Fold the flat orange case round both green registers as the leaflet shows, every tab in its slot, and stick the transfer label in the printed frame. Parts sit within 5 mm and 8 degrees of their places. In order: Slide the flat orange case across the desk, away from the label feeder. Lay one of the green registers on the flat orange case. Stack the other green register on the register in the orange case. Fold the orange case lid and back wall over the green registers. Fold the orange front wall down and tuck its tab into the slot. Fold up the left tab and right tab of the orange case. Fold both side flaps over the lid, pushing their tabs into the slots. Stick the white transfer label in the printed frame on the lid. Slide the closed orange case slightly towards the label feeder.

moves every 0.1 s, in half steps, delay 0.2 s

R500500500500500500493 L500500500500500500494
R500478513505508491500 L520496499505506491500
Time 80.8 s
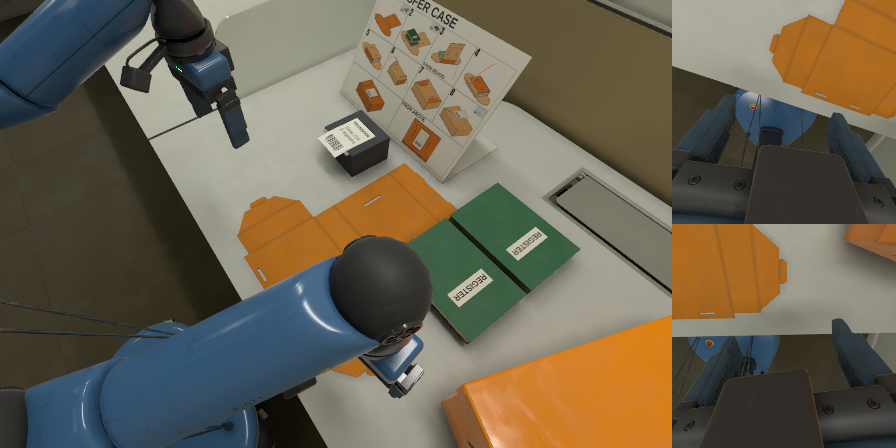C558 R507619276500600500570500429094e434575248 L451599362500600500570500429094e380565334

R501444535512518476486 L552488498514516475486
R501424545517524467500 L571478495520522467500
R499418547522526466491 L574466490522526466486
R498416546522526466500 L576456486523528464500
R498414546522526466500 L575452483524528466500
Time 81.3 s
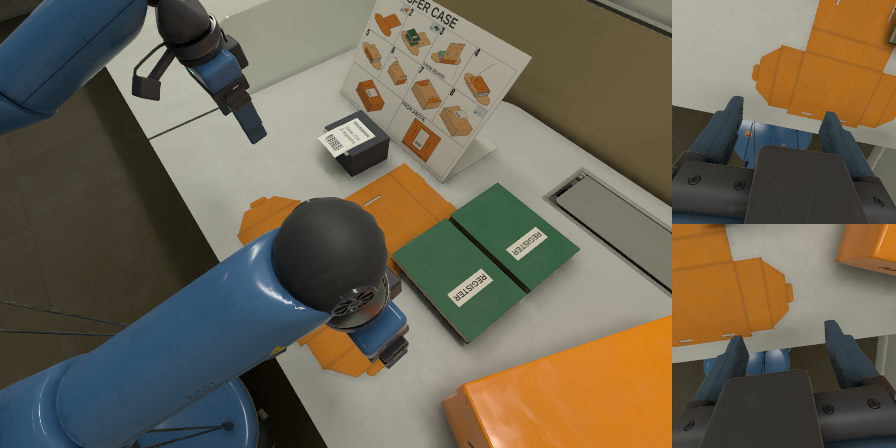C558 R508604284522597510557495418072e427576247 L465595360522597511558496419073e381565331

R498412543523526467500 L572450483523526467500
R497410540526524467500 L571446482522526466500
R498436527518518476500 L551458486517520475500
R498472511509508489500 L521480494
L504494498503502497500
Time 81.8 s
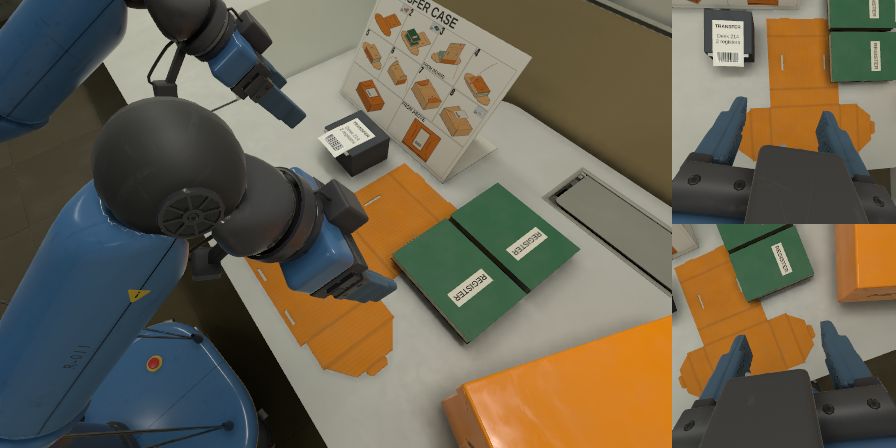C558 R507582295553583520536499407072e420577246 L483582356552583520536500407073e381565328

hold
hold
B498498503
B493491512
B487483524
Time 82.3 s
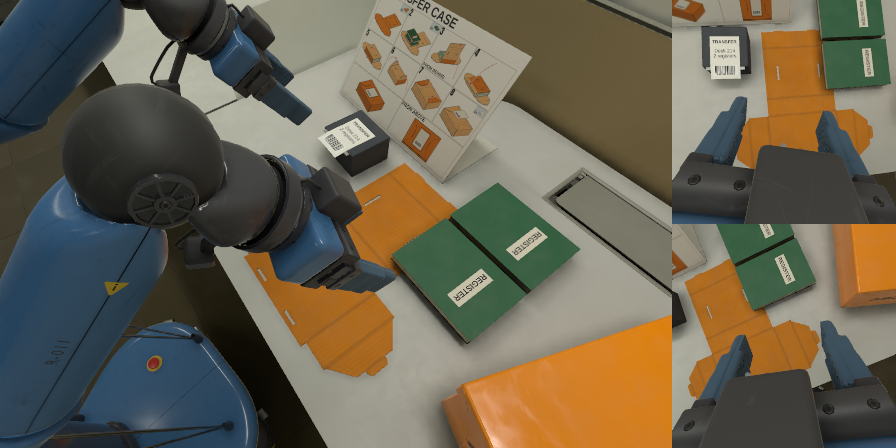C558 R507581296553582521536500407072e420577245 L484581356553582521536500407073e381565327

B482476534
B478470541
R501498493 B476467545
B476468545
B479471541
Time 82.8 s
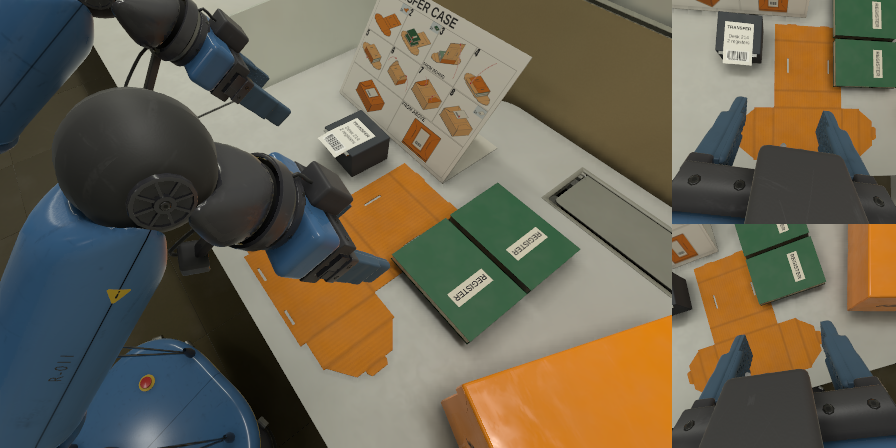C558 R504581298550582528548500412072e425577237 L473581354550582528548500412073e376565312

B483476534
B487483525
B493491513
hold
hold
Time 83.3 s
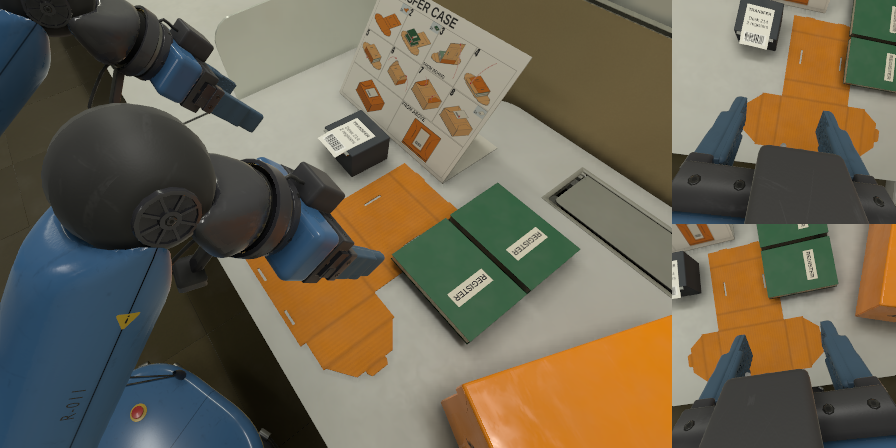C558 R502581299547582533557501418072e430577230 L465581352547582533557500418073e372565300

hold
hold
hold
hold
R500502497 L500502497
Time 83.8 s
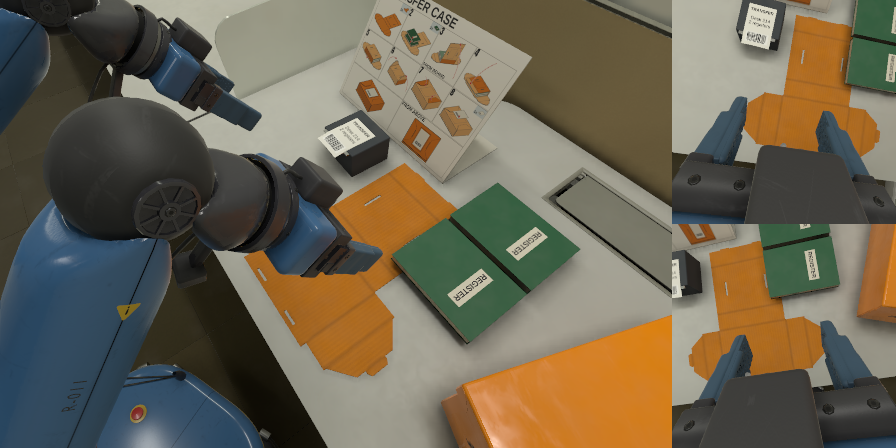C558 R502581300547582533557500418072e430577230 L465581353547582533557500418073e372565300

R500508500e500508500 L500508500e500508500
R499518502e502520501 L499518502e500518500
R499526502e502528501 L499526502e502528501
R500532500e502534501 L500532500e500534500
R500540500e500538500 L500540500e500538500
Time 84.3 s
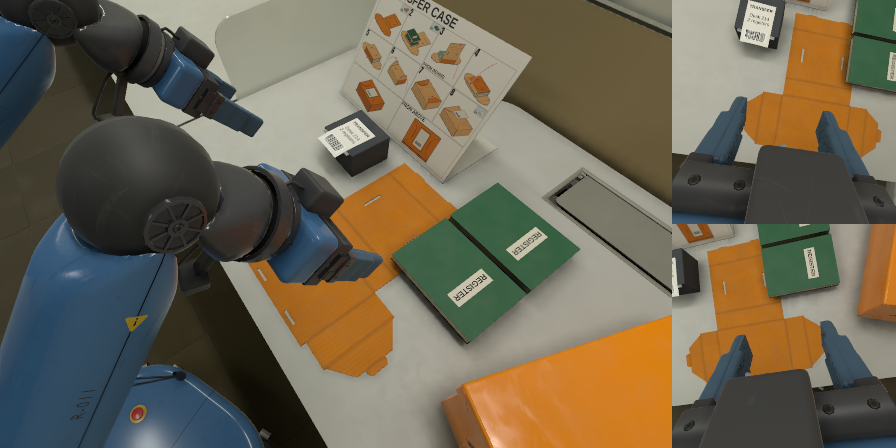C558 R502585300547582533557500418072e430581230 L465585352547582533557500418073e372569300

R500548500e497540497 L500548500e498542499
R500548500e495542496 L500548500e498542499
R500544500e498540499 L500544500e498542499
R500540500e500540500 L500542500e498540499
R500538500e500540500 L500540500e500540500
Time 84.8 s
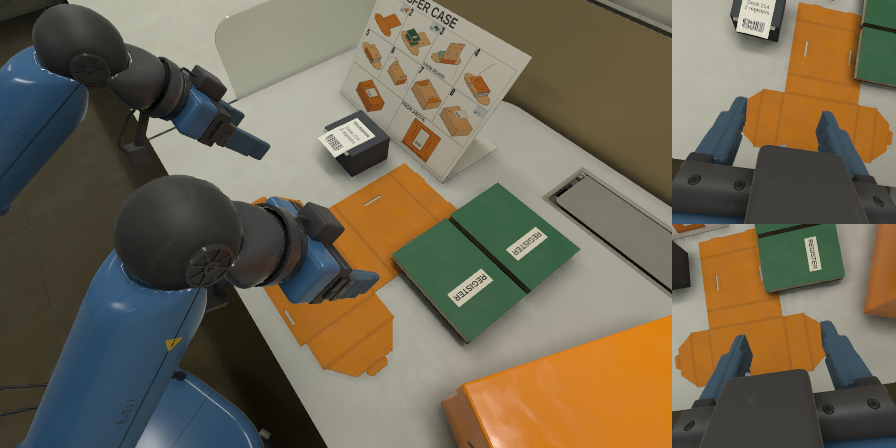C558 R502598300547582533557500418072e430592229 L465598353547582533557500418073e372580299

R498536499e500540500 L498536499e500540500
R498538499e500540500 L498538499e500540500
R500542500e500540500 L500540500e500540500
R500540500e500540500 L500540500e500540500
R500536500e502540501 L500536500e500540500
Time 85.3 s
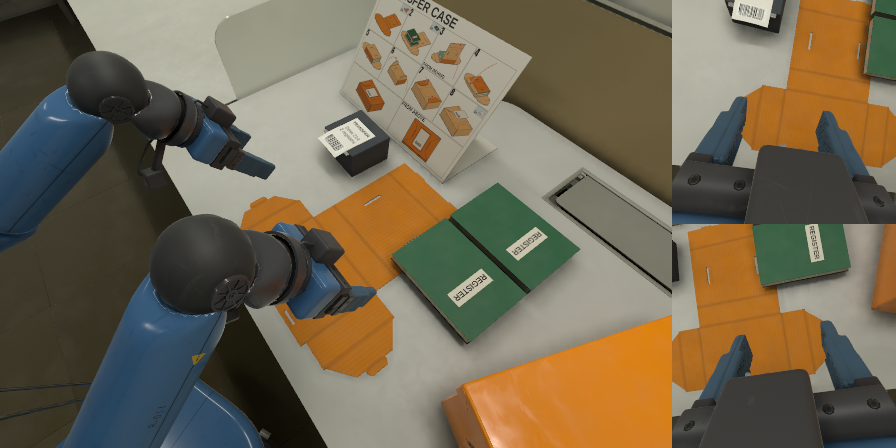C558 R502609300547582533557500418072e429603229 L465609352547582533557500418073e372592299

R500538500e500540500 L500538500e500540500
R500540500e500540500 L500538500e500540500
R500542500e500540500 L500542500e500540500
R500538500e500540500 L500540500e500540500
R500536500e502540501 L498536499e500540500
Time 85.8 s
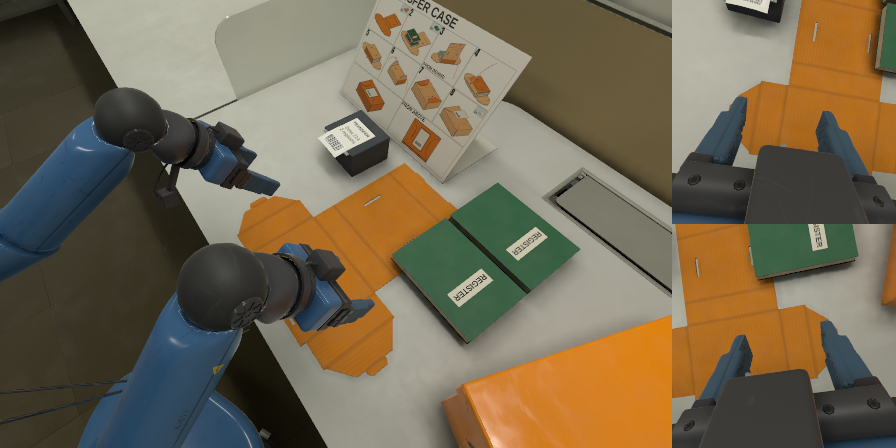C558 R502620300547582533557500418072e430614229 L465620353547582533557500418073e372603299

R500538500e500540500 L498538499e500540500
R498540499e498540499 L500540500e500540500
R498540499e498540499 L500540500e500540500
R500538500e500540500 L500538500e500540500
R500538500e502540501 L500538500e500540500
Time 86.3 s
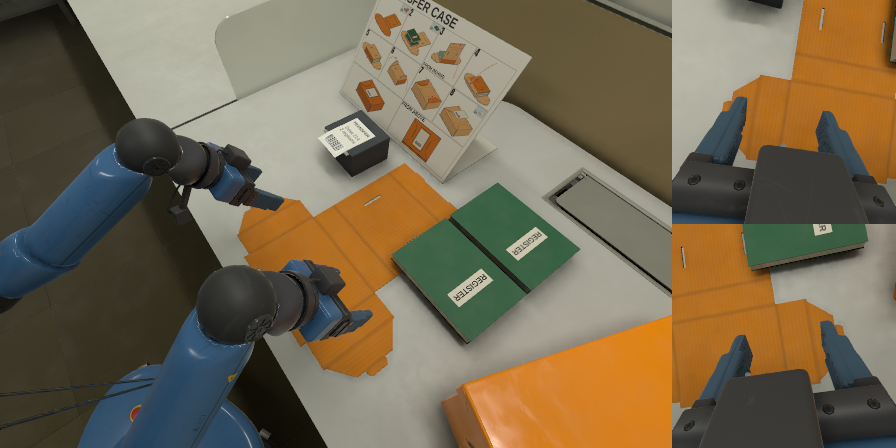C558 R502631300547582533557500418072e429625229 L465631352547582533557500418073e372614299

R500538500e502540501 L500538500e500540500
R500540500e500540500 L500540500e500540500
R500540500e500540500 L500540500e500540500
R500538500e500540500 L500538500e500540500
R500536500e502540501 L500534500e502540501
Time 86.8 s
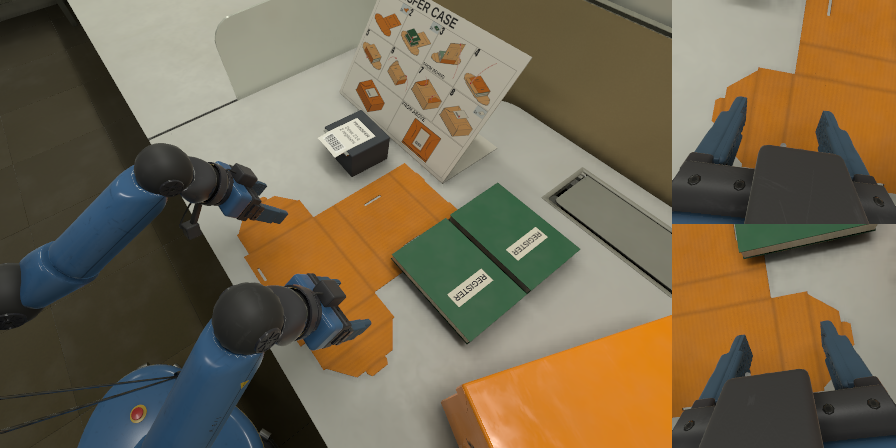C558 R502643300547582533557500418072e430637229 L465643353547582533557500418073e372625299

R500530500e505540504 L500530500e503538503
R498522499e505534504 L500522500e503532503
R498514499e502520501 L500514500e502518501
hold
hold
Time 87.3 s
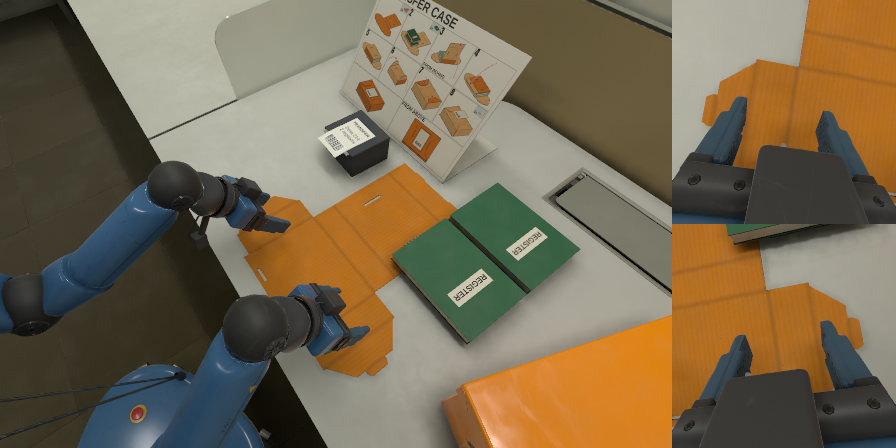C558 R502650300547582533557500418072e430645230 L465650353547582533557500418073e373633300

L498500499
hold
hold
R502524501 L500526500
R502548504 L500548503
R502552504 L500552503
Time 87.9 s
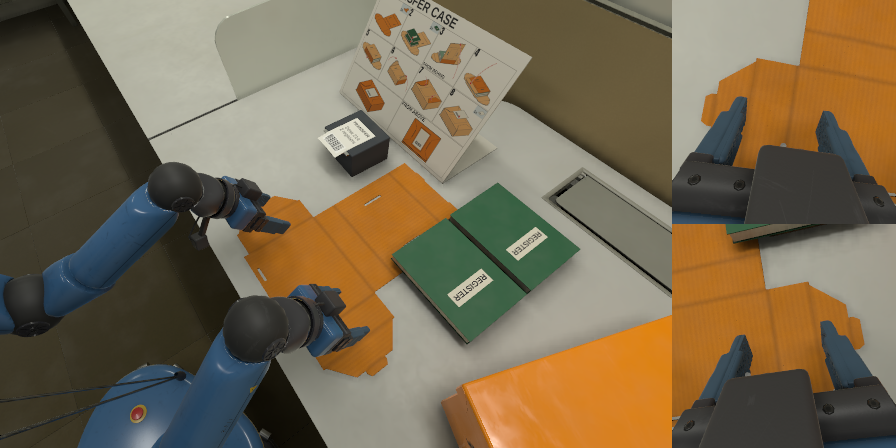C558 R502650300547582533557500418072e430646230 L465650353547582533557500418073e373634300

R500544503 L500546503
R500536500 L499536502
R497526500 L496526499
R483514498 L483514498
R467510495 L467510495
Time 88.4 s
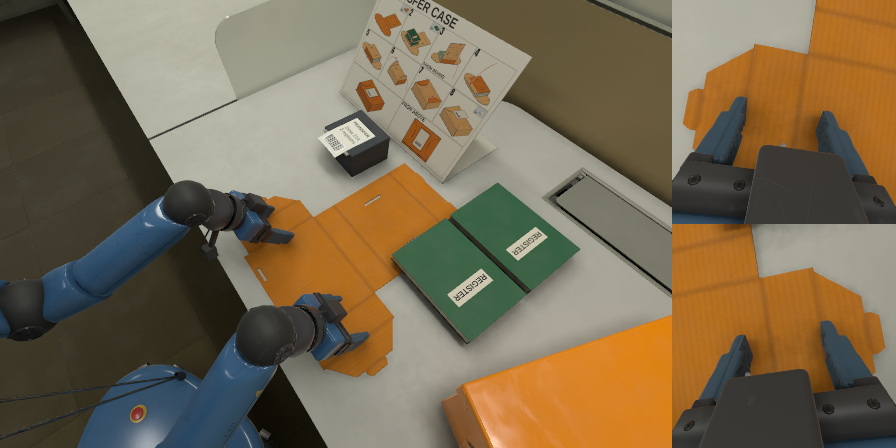C558 R502662300547582533557500418072e427646226 L465662353547582533557500418073e370636298

R459510496 L459510496
R457512498 L457510498
R457512495 L459510496
R457512495 L459510496
R457512495 L459510496
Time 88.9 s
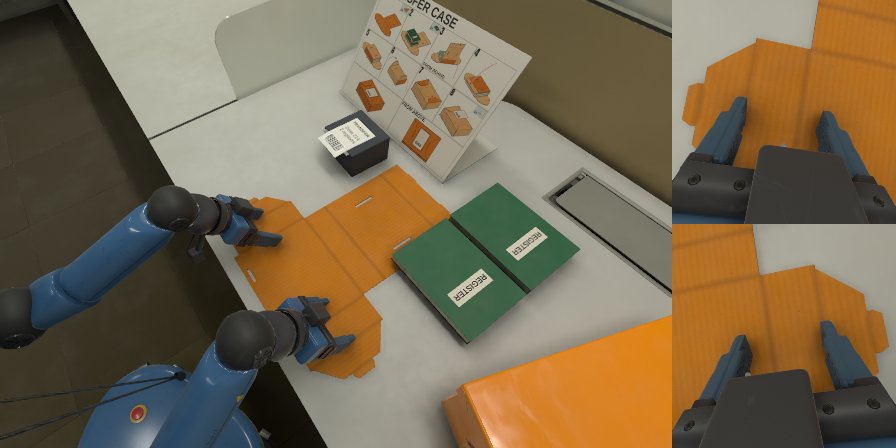C558 R494663300548581534557500418072e422646220 L457663352548581533557500418073e361640295

R461512496 L461510496
R473512498 L473510498
R487506500 L487506500
R494482500 L496482502
R499458502 L499458502
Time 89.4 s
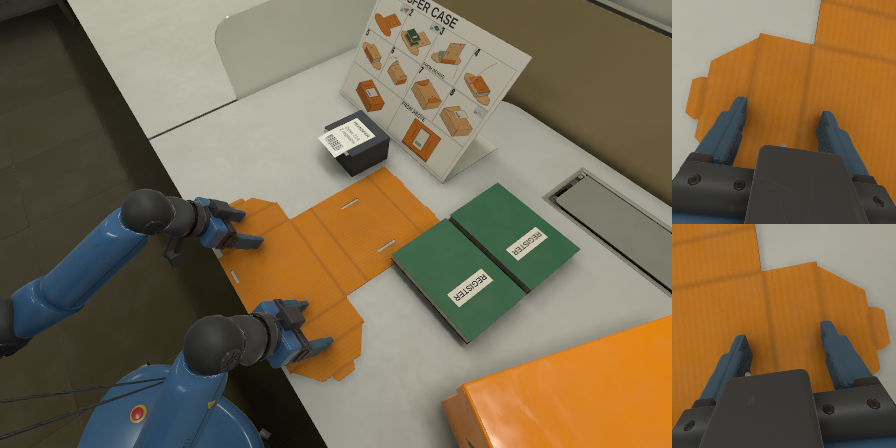C558 R486663298549581534557500418072e420646216 L448663351548581533557500418073e356642293

R500464500 L500462500
R500486497 L500486497
hold
hold
R500500503
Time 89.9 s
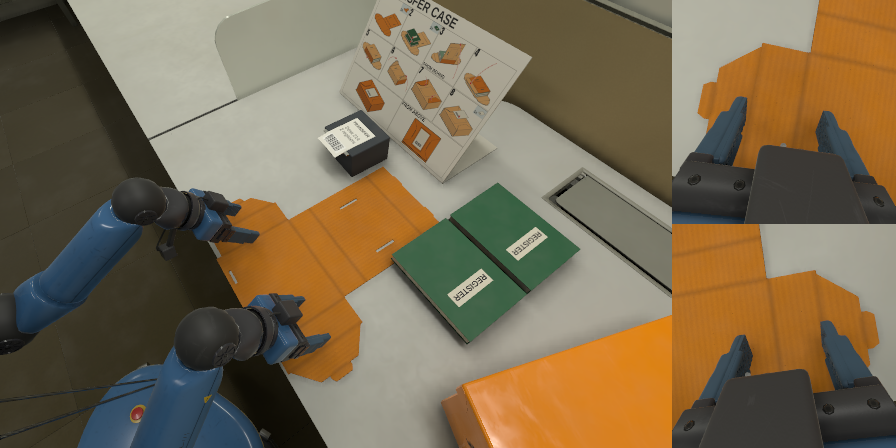C558 R485657298547582533557500418072e421646219 L448657351547582533557500418073e358641294

hold
R523496510501500498500 L495492512500502500500
R564488524502500494500 L486482528500508500500
R592484534504502493500 L482476540499512502500
R601484536505502494500 L482476542497514503500
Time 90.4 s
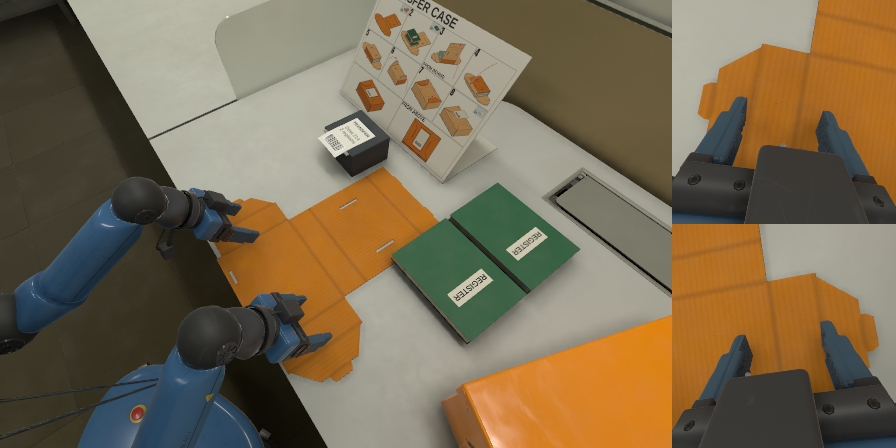C558 R489656300548581534557500418072e424646223 L447655353547582532556500417073e358641296

R602482535505500494500 L482476542499514502500
R600480534507500492500 L479476540499514502500
R602480532505500491500 L479474540499514502500
R602482532504500493500 L479474540502514501500
R602484532505500494500 L478474541502514501500
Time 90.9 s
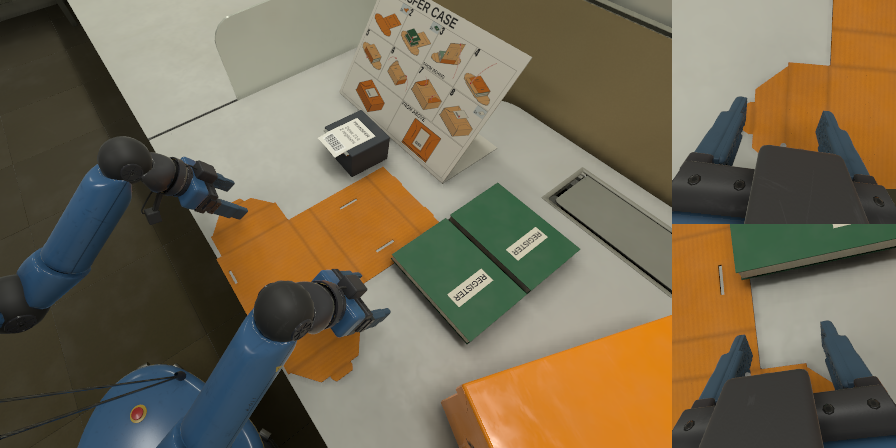C558 R517651310553576537557501418072e439644239 L442648364550583524544500410073e360638305

R603486531505500494500 L476474540499514502500
R603494528504500493500 L477474539499514502500
R603502528504498493500 L477474539499514502500
R578506520 L481480531500512500500
R536502507
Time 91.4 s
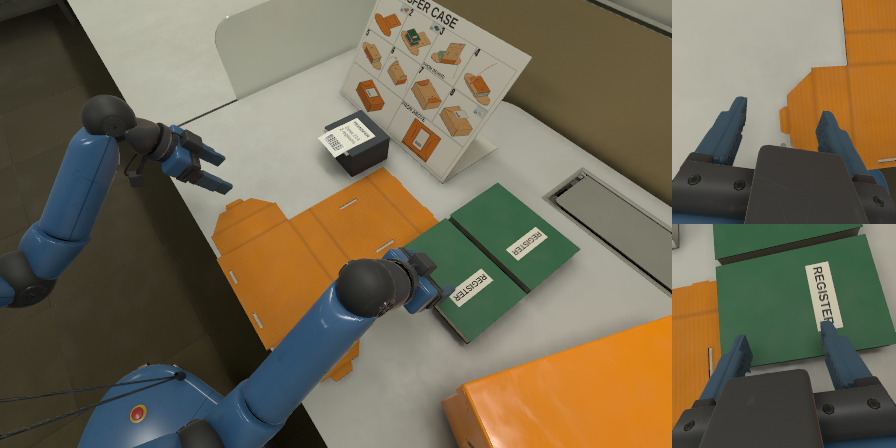C558 R543648317557572539557500418072e453638247 L436642375552584518533500406073e361635313

L497498500
hold
hold
hold
hold
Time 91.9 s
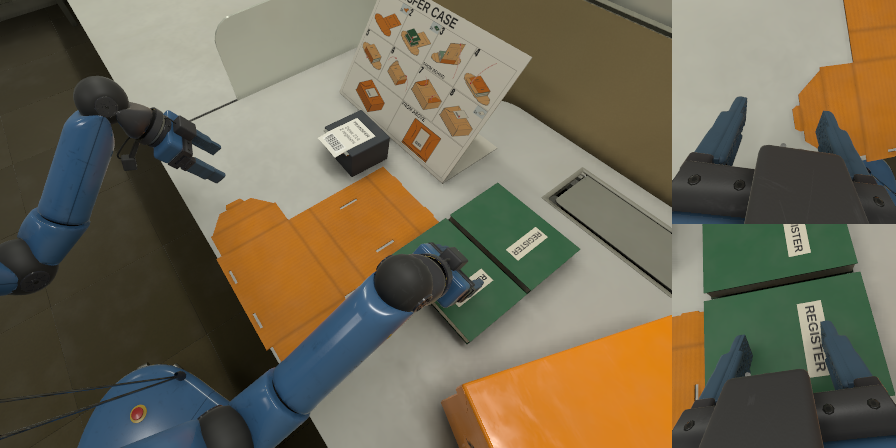C558 R553649320558571541558500418072e460634250 L434639378553584515528500404073e361633316

R499502504
hold
hold
hold
R498514499
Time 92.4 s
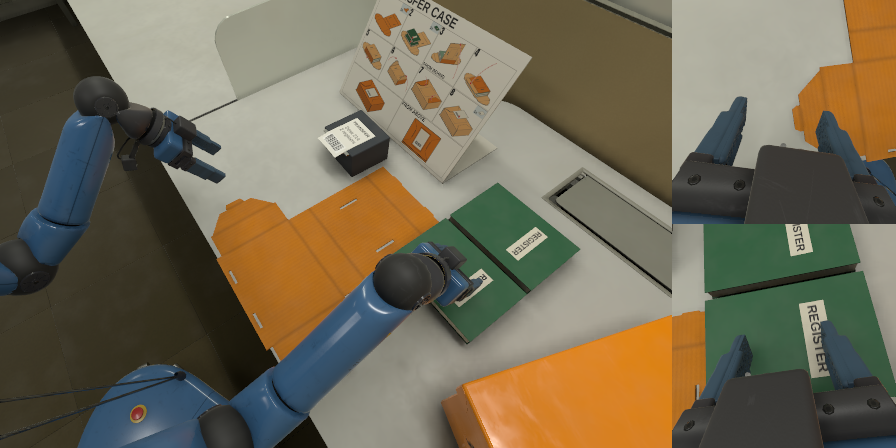C558 R553649321558571541558500418072e460634251 L434640378553584515528500404073e361633316

R498528499
R500528500
R500518500
R500508500
R497508497
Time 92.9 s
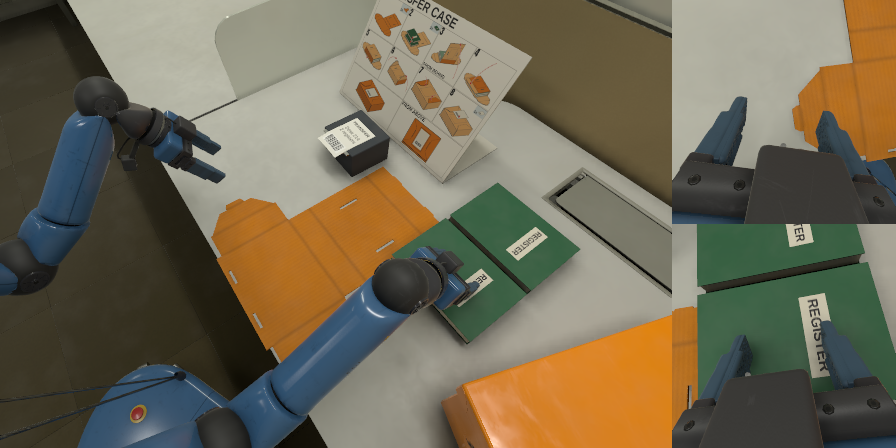C558 R553654320558571541558500418072e459635250 L434639378553584515528500404073e361633316

R489508491
R481508486
R475508483
R473508482
R474508481
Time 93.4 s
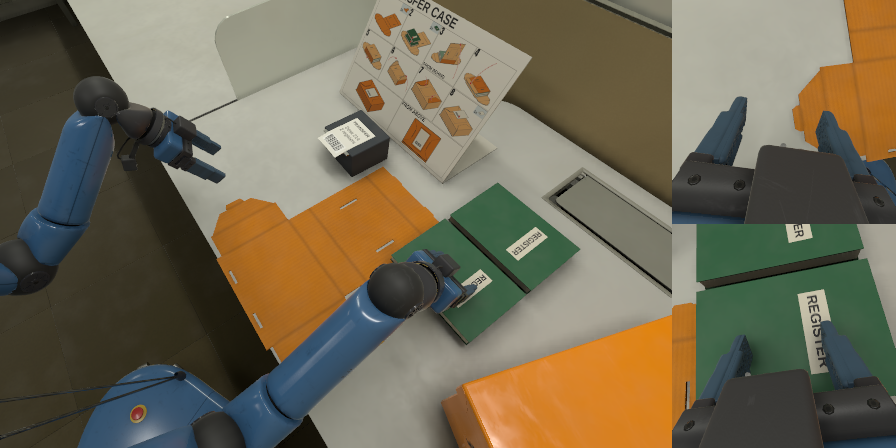C558 R551654319558570541558500418072e456637248 L434640378553584515528500404073e361633316

R477508483
R487508491
R495508496
hold
hold
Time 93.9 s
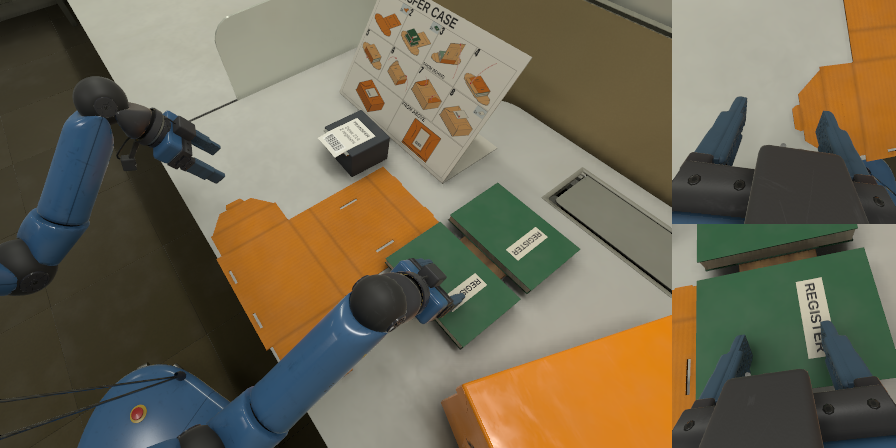C558 R546654315558570541558500418072e452639245 L434639378553584515528500404073e361633316

R498512499
R498514499
R494514495
R491514492
R489514491
R489514491
R492514493 L502500501
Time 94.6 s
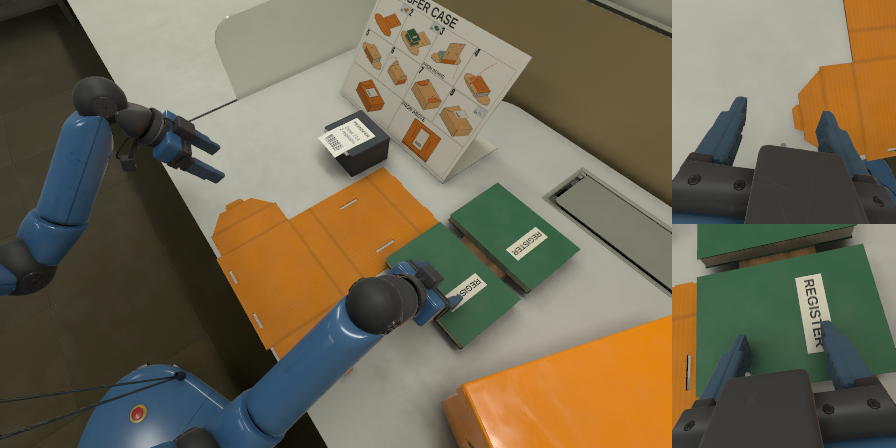C558 R544654314558570541558500418072e450640244 L434639378553584515528500404073e361633316

hold
hold
R498488496495496496500
R497464492490490487500
R495456488482482469500
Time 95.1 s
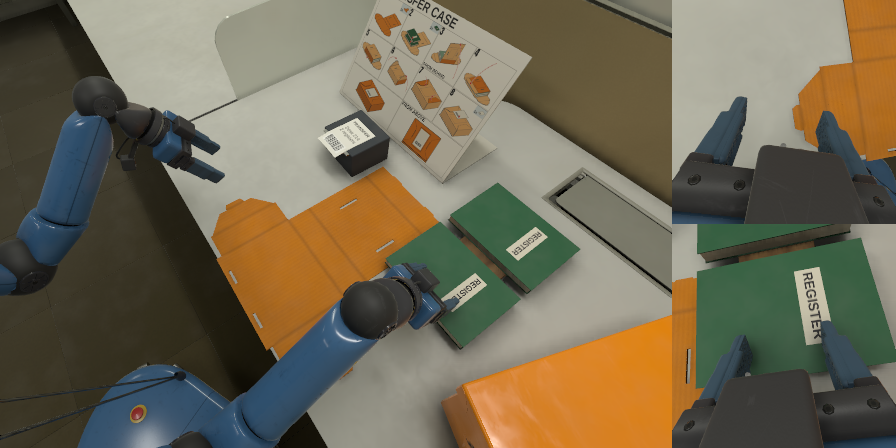C558 R543654313558570541558499419072e449641243 L434639378553584515528500404073e361633316

R489468482474472454500
R486478480469468447500
R484482481468470446500
R483490483466470447500
R482496484466470447500
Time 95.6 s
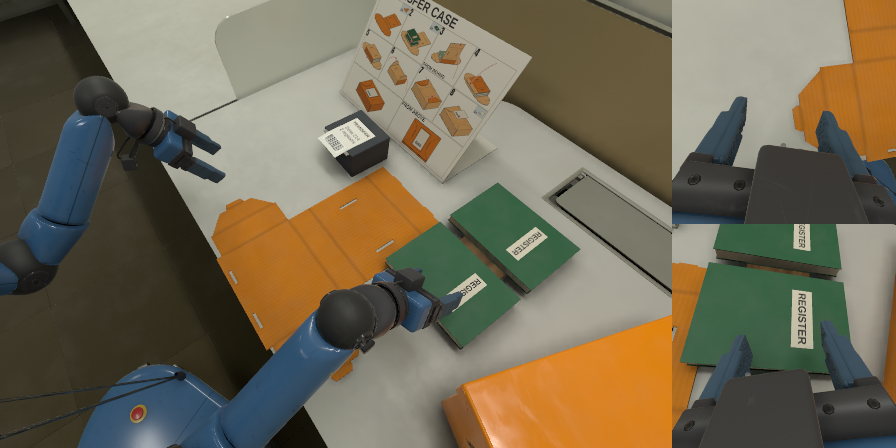C558 R540645309572555542567459438072e439644236 L434639379553584515528500404073e361633316

R482500487466472447500
R479502487465474449500
R478506489463474447500
R477508490465476446500
R472508492465478446500
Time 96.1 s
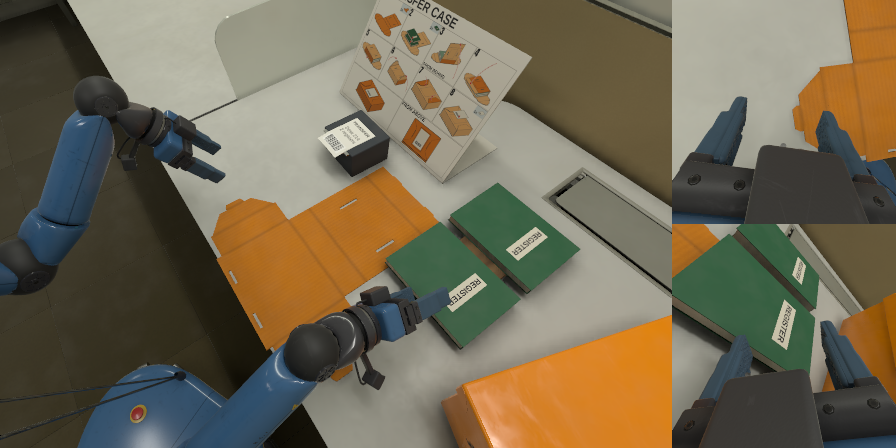C558 R535645305581533548550418472072e429646227 L434639379553584515528500404073e361633316

R472508492466480450500
R483506496479488469500
hold
R500500500
R500500500500500500500
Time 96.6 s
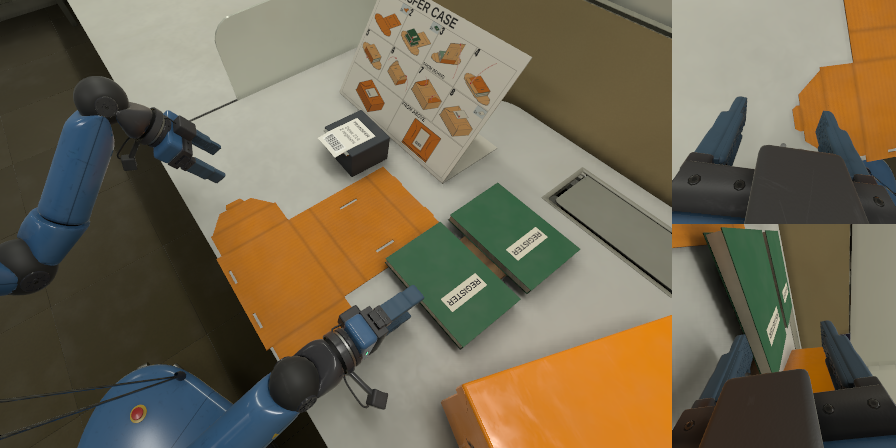C558 R529647303581512557510401507072e420646220 L434639378553584515528500404073e361633316

R503504503
R516522512
R533538520
R534534522
R528520519
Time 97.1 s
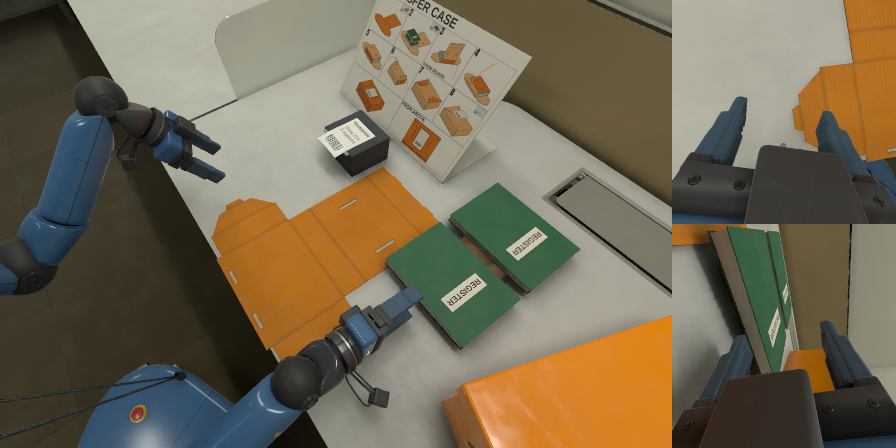C558 R531650305581512557510401507072e423646222 L434639378553584515528500404073e361633316

R524508518
R523506517
R524506515
R522506514
R515506510
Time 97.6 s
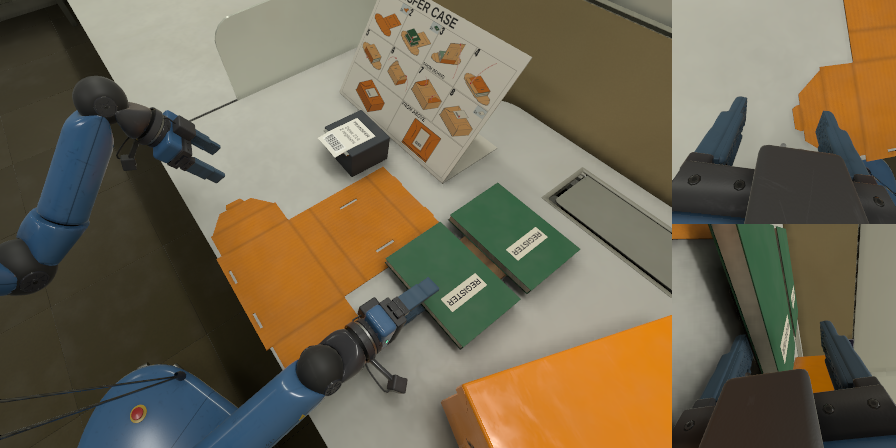C558 R539654310581512557510401507072e430646228 L434639378553584515528500404073e361633316

R507506504500500500460
R503504500500500500460
R501504498500500500460
hold
hold
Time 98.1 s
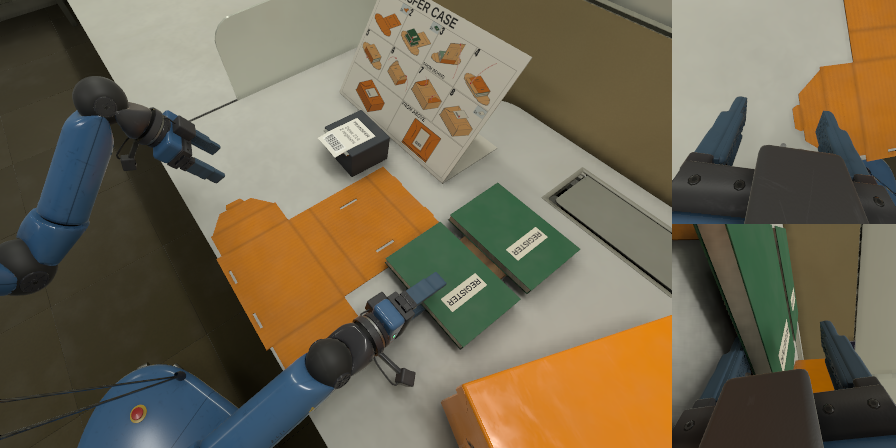C558 R541654312581512557510401507072e431646229 L434639378553584515528500404073e361633316

R502498501501500498460
R500494500501500498460
R500494500500500500468
hold
hold
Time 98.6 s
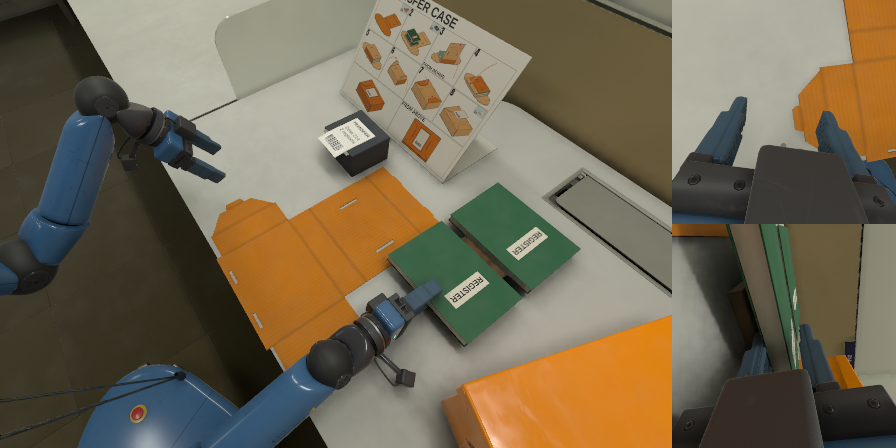C558 R542655312581512557510401507032e431646229 L434639379553584515528500404073e361633316

hold
R500496500501500498500
hold
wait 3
R498494499
hold
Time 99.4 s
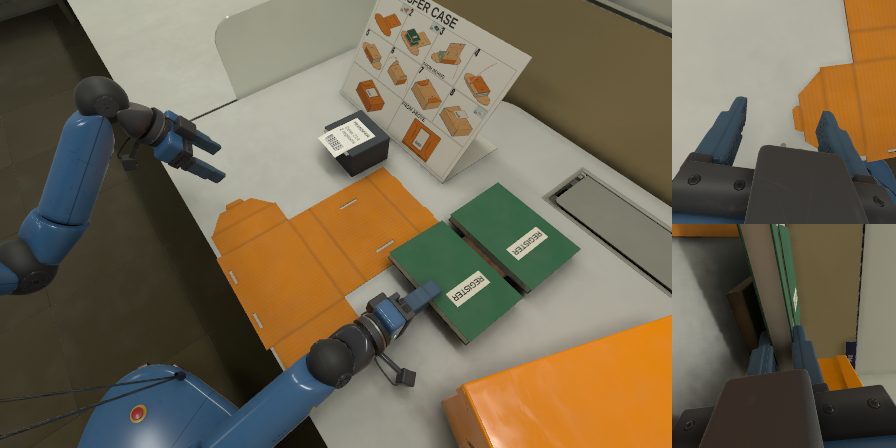C558 R542655312581513557511401507020e431646229 L434640379553584515528500404073e361633316

R500494497
R500494497
hold
hold
R498474499
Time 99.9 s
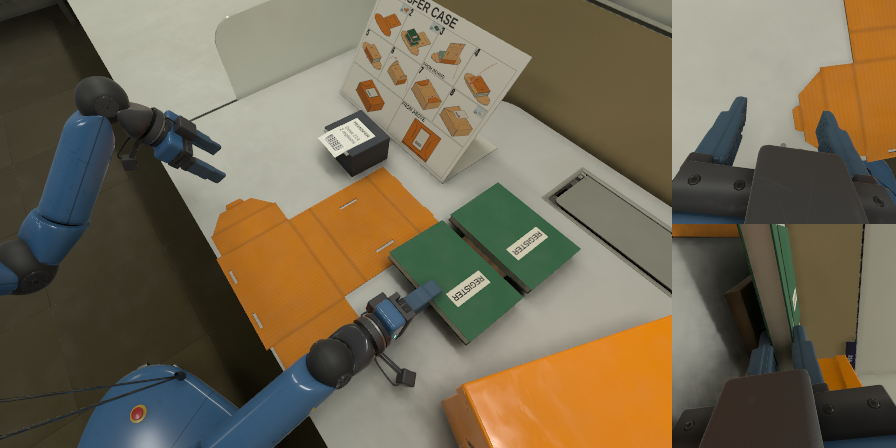C558 R542654312581513557511401507020e431646229 L434640379553584515528500404073e361633316

R494450500
R471434506500498500500
R444434510500494503500
R424442514499494504500
R411452518497494503500
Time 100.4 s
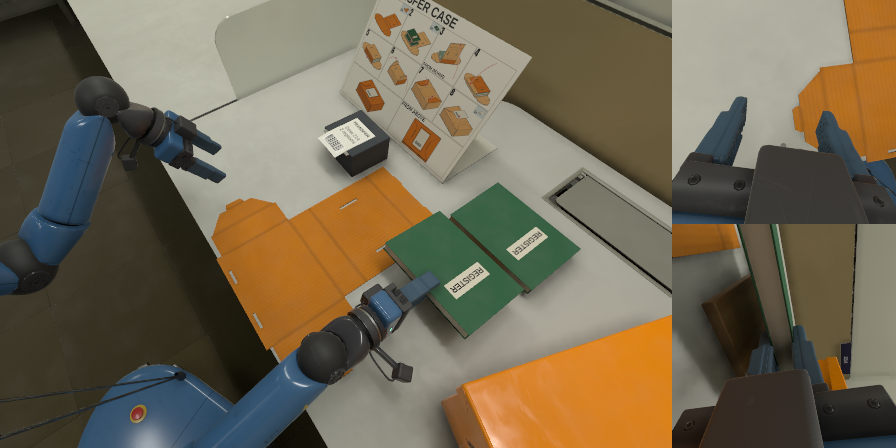C558 R535643313580516558513401509020e429646227 L434640379552584515528500404073e361633316

R402462519499496502500
R399472516499498502500
R398486515
R396498513500500500500
R396510511
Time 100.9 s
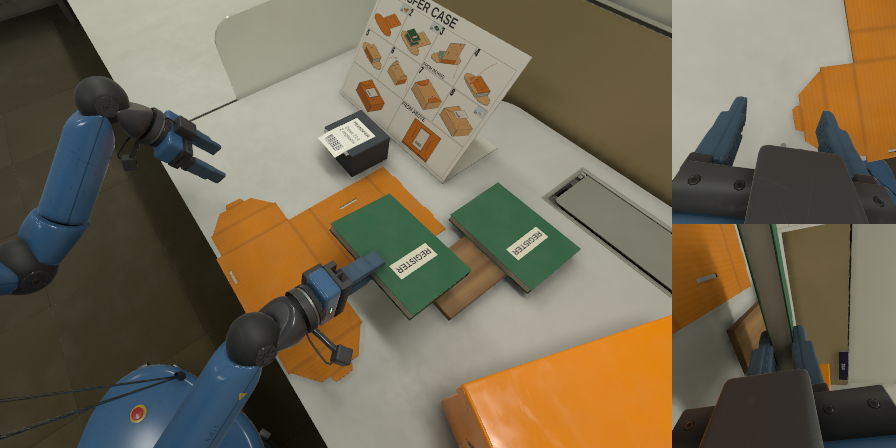C558 R509634317578521559517402512020e421646219 L434640379552584515528500404073e361633316

R398520508498502499500
R401530505497502500500
R402534503499502502500
R402540500
R403544499500502500500
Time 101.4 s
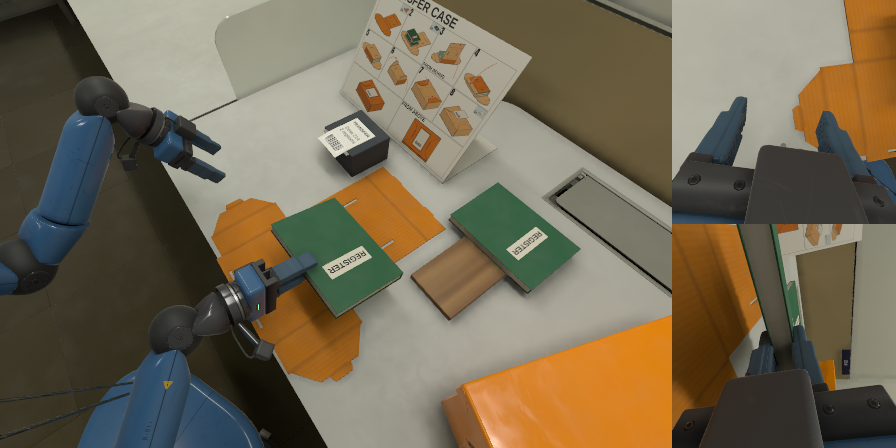C558 R481640319579524556519403514020e422645209 L434640379553584515528500404073e361633316

R406544496500502500500
R413542494500502500500
R446526496
R482508500501500498500
hold
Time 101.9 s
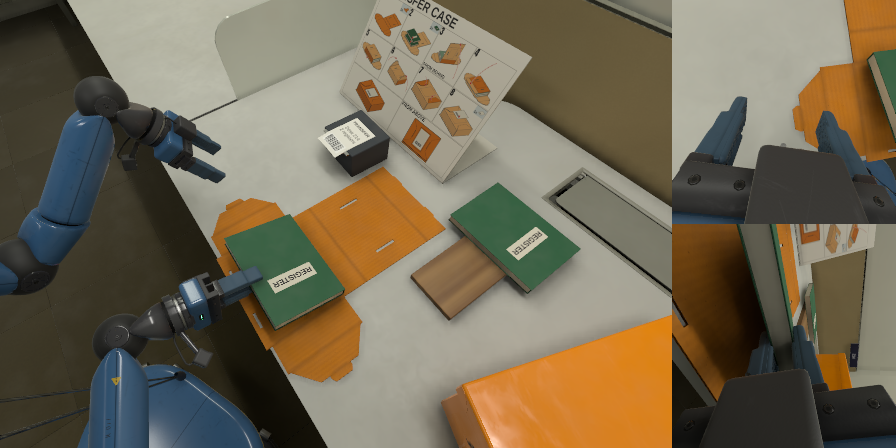C558 R459651318580525554521403514020e427645208 L434640379553584515528500404073e361633316

hold
hold
R500496500503500497500
R502496501500500500500
R503496503495500506500
R506494505494500510500
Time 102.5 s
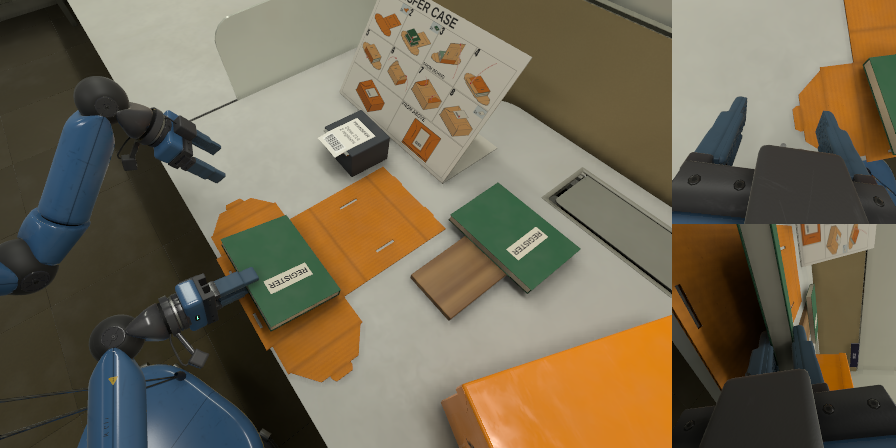C558 R458651318580525554521403514020e427645208 L434640379553584515528500404073e361633316

R506492505494500510500
R505494504492500509540
hold
hold
hold
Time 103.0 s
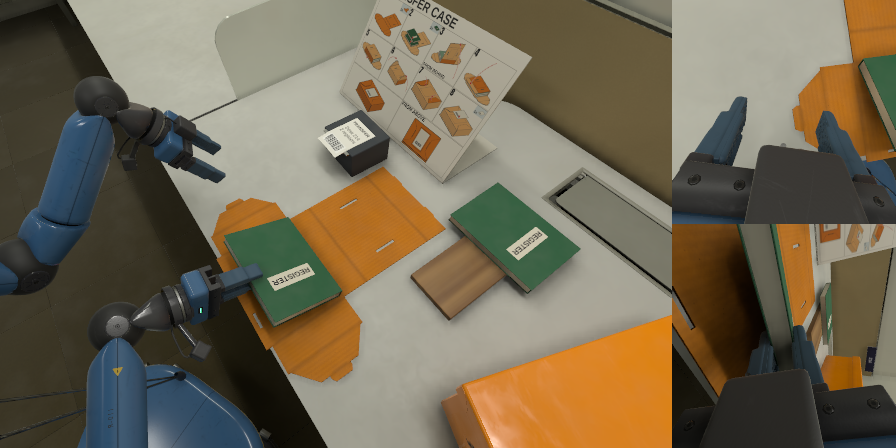C558 R460651319577537552531407521020e426646211 L434640379553584515528500404073e361633316

R498498499501500498500
hold
hold
R500498500
R500504500496500505500
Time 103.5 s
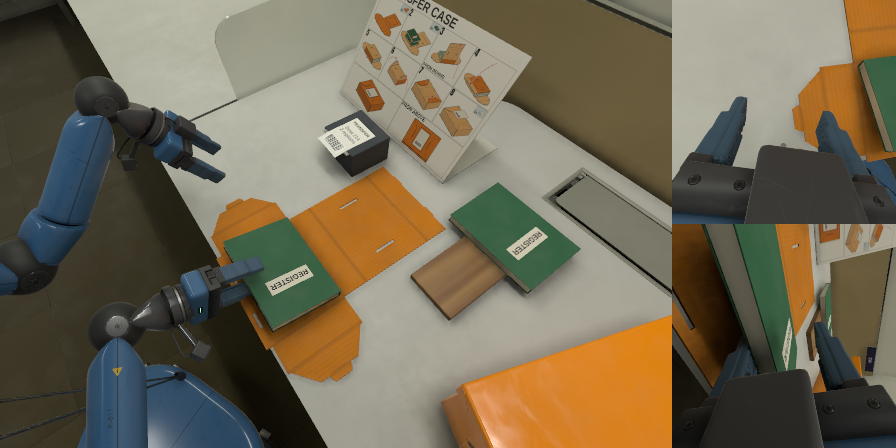C558 R460651319577536552530407520060e426645211 L434640379553584515528500404073e361633316

R500512500491500513500
R502518501489500519500
R502522501487500521500
R476516482488500516500
R428506451
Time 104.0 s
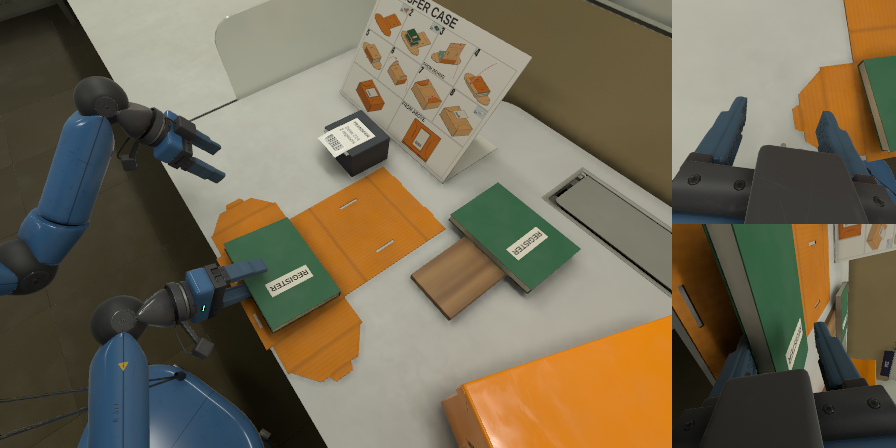C558 R460654319573548549540412527060e425646213 L434640379553584515528500404073e361633316

R422500446
R459498470
hold
hold
hold
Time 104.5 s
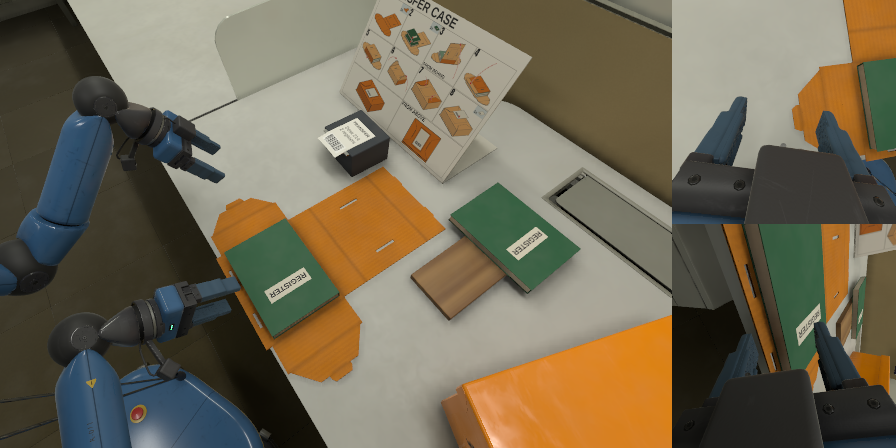C558 R447655311570553548544415530060e428645209 L434639378553584515528500404073e361633316

hold
hold
R498502499
hold
hold
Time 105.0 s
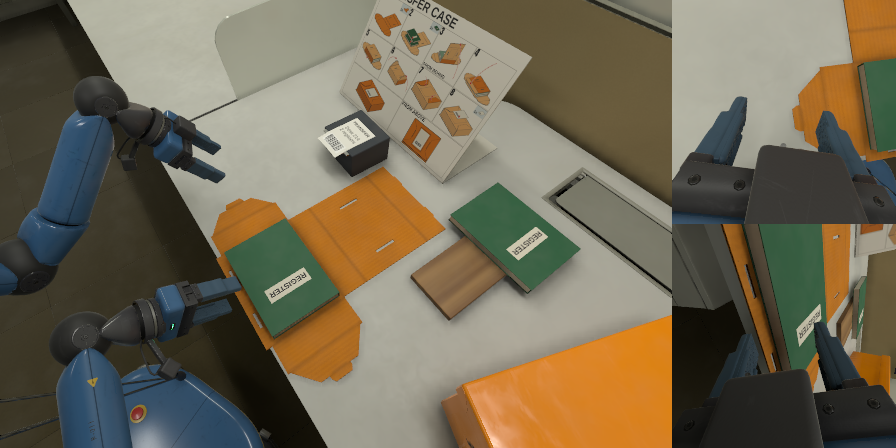C558 R447656311570553547544415530060e428645209 L434639378553584515528500404073e361633316

hold
R514468496511508512500
R531440495524516524503
R558444503536522531500
R580458511545526536504
